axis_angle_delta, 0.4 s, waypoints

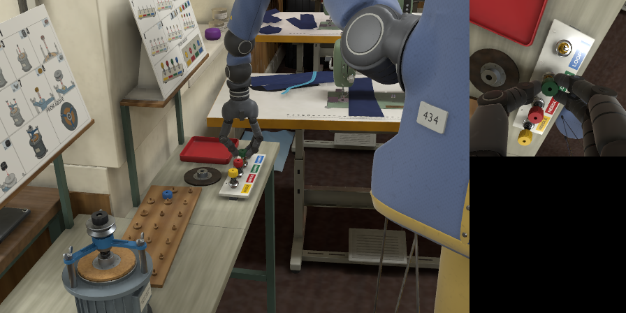R -56 -862 80, 0 0 -100, -84 54 0, 17, tips 0 -20 176, 15 20 177, -15 20 177. Base. Camera 1063 538 936, -55 -71 -44, -78 63 -4

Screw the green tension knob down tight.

position: -0.1 0.1 0.0; rotation: 0.00 0.00 -1.00 47.6; gripper: 0.3; thumb: 0.0 2.3 -1.0; index: 0.0 -1.7 -0.6; middle: 0.0 -1.6 -0.6
base: 0.0 0.0 0.0
